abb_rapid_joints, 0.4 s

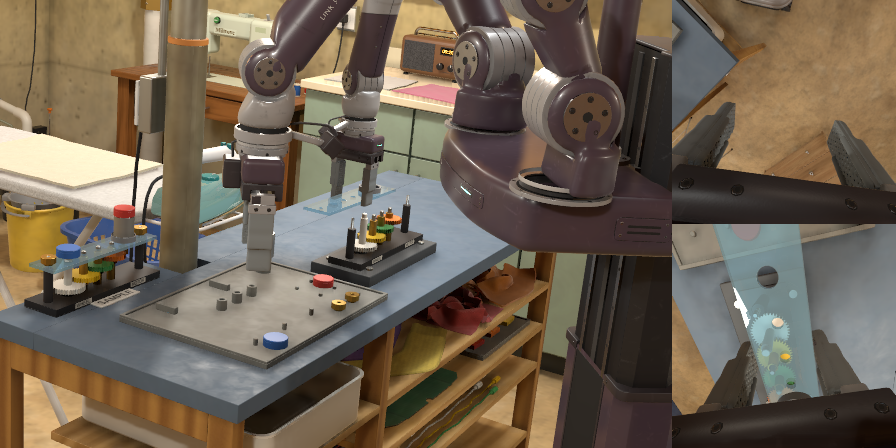R joints 67 41 25 98 3 16 58, 210 -528 148, 1 1 -100, 79 -61 0, 56. L joints 1 22 26 97 0 35 -1, 444 192 275, 0 0 -100, 0 100 0, 94. Torso joints 899. Base. Camera 551 1513 712, -15 -95 -29, -99 13 8
T_ROB_R: MoveAbsJ [66.7,41.4,24.6,98.5,2.8,15.9,58.5], vmax, fine, tool0;
T_ROB_R: g_MoveTo 55.6;
T_ROB_L: MoveAbsJ [0.8,21.8,25.7,97.4,0.1,35.1,-0.9], vmax, fine, tool0;
T_ROB_L: g_MoveTo 94.0;
Set_torso [898.7];
Set_base [0.0,0.0,0.0];

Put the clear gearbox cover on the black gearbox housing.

T_ROB_R: MoveAbsJ [77.5,44.6,22.6,93.4,0.4,19.7,50.0], vmax, fine, tool0;
T_ROB_R: g_MoveTo 45.6;
T_ROB_L: MoveAbsJ [0.8,22.0,25.7,97.3,0.1,35.1,-0.8], vmax, fine, tool0;
Set_base [-0.1,0.0,0.0];
